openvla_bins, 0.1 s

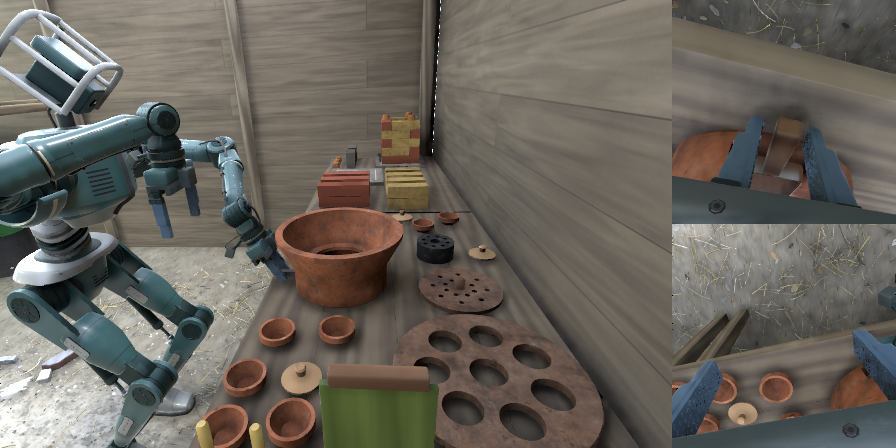R -329 -7 760, 5 92 39, 10 -39 92, 110. L -146 137 996, 55 79 27, 9 -38 92, 34. Base. Camera 527, -5 -92 -38

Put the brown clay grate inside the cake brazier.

128 128 128 128 128 128 255 125 125 127 128 128 128 80 128 128 128
